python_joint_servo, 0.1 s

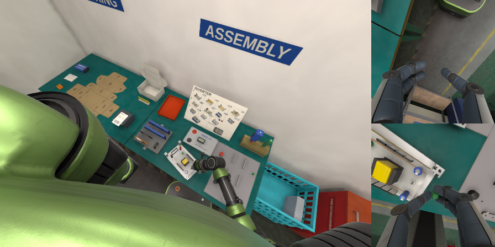R joints -36 -15 96 39 -68 101, 284 4 79, 0 -1 -100, 23 -97 1, 3, tips 0 -10 145, 12 9 147, -12 11 147. L joints 75 10 81 -37 -108 -68, 125 635 150, 0 0 -100, -97 -23 0, 29, tips 0 24 145, 12 -22 146, -12 -22 146. Torso joints 810. Base. Camera 93 25 1015, 45 17 -87, 36 -93 0
right.servo_j([-0.623, -0.264, 1.668, 0.684, -1.195, 1.770])
right.gripper.move(0.003)
right.move_thumb(0.000, -0.010, 0.145)
right.move_index(0.012, 0.009, 0.147)
right.move_middle(-0.012, 0.011, 0.147)
left.servo_j([1.314, 0.173, 1.413, -0.640, -1.890, -1.194])
left.gripper.move(0.029)
left.move_thumb(0.000, 0.024, 0.145)
left.move_index(0.012, -0.022, 0.146)
left.move_middle(-0.012, -0.022, 0.146)
torso.move(0.810)
base.move(0.000, 0.000, 0.000)

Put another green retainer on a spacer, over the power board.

right.servo_j([-0.744, -0.180, 1.539, 0.687, -1.079, 1.834])
right.gripper.move(0.000)
right.move_thumb(0.000, -0.006, 0.144)
right.move_index(0.012, 0.005, 0.145)
right.move_middle(-0.012, 0.009, 0.145)
left.gripper.move(0.030)
left.move_thumb(0.000, 0.024, 0.146)
left.move_index(0.012, -0.023, 0.146)
left.move_middle(-0.012, -0.023, 0.146)
